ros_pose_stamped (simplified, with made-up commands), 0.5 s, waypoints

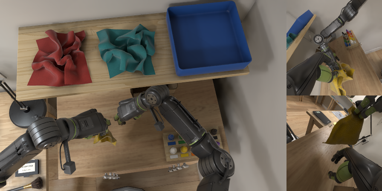R 510 -152 72, 1 0 -100, -4 100 0, 33, tips 15 23 124, 24 71 125, 6 71 125, -9 40 66, -21 40 59. L 452 -44 229, 4 -1 -100, -22 98 -1, 1, tips 14 -39 124, 25 -53 125, 6 -57 124, -10 -43 56, -22 -42 51. Base. Camera 277 -144 1044, 31 -8 -95, -22 -98 1
right_pose: {position: {x: 0.5102, y: -0.1517, z: 0.0722}, orientation: {x: -0.018, y: 1.000, z: 0.002, w: 0.007}}
right_gripper: {position: 0.0327}
right_thumb: {thumb_x: 0.0148, thumb_y: 0.0232, thumb_z: 0.1243}
right_index: {index_x: 0.0235, index_y: 0.0707, index_z: 0.1252}
right_middle: {middle_x: 0.0063, middle_y: 0.0710, middle_z: 0.1248}
right_ring: {ring_x: -0.0095, ring_y: 0.0399, ring_z: 0.0656}
right_little: {little_x: -0.0210, little_y: 0.0395, little_z: 0.0592}
left_pose: {position: {x: 0.4524, y: -0.0439, z: 0.2291}, orientation: {x: -0.111, y: 0.994, z: -0.005, w: 0.019}}
left_gripper: {position: 0.0006}
left_thumb: {thumb_x: 0.0138, thumb_y: -0.0393, thumb_z: 0.1241}
left_index: {index_x: 0.0248, index_y: -0.0529, index_z: 0.1255}
left_middle: {middle_x: 0.0064, middle_y: -0.0569, middle_z: 0.1240}
left_ring: {ring_x: -0.0100, ring_y: -0.0430, ring_z: 0.0559}
left_little: {little_x: -0.0218, little_y: -0.0417, little_z: 0.0510}
base: {forward: 0.0000, left: 0.0000, turn_left: 0.000}

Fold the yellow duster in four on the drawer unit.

right_pose: {position: {x: 0.5102, y: -0.1518, z: 0.0721}, orientation: {x: -0.018, y: 1.000, z: 0.002, w: 0.007}}
right_gripper: {position: 0.0329}
right_thumb: {thumb_x: 0.0149, thumb_y: 0.0230, thumb_z: 0.1243}
right_index: {index_x: 0.0235, index_y: 0.0708, index_z: 0.1251}
right_middle: {middle_x: 0.0062, middle_y: 0.0711, middle_z: 0.1248}
right_ring: {ring_x: -0.0095, ring_y: 0.0403, ring_z: 0.0652}
right_little: {little_x: -0.0208, little_y: 0.0395, little_z: 0.0593}
left_pose: {position: {x: 0.4518, y: -0.0366, z: 0.1894}, orientation: {x: -0.092, y: 0.995, z: -0.005, w: 0.026}}
left_gripper: {position: 0.0000}
left_thumb: {thumb_x: 0.0187, thumb_y: -0.0685, thumb_z: 0.1102}
left_index: {index_x: 0.0203, index_y: -0.0395, index_z: 0.1192}
left_middle: {middle_x: 0.0055, middle_y: -0.0456, middle_z: 0.1188}
left_ring: {ring_x: -0.0101, ring_y: -0.0433, ring_z: 0.0557}
left_little: {little_x: -0.0211, little_y: -0.0409, little_z: 0.0512}
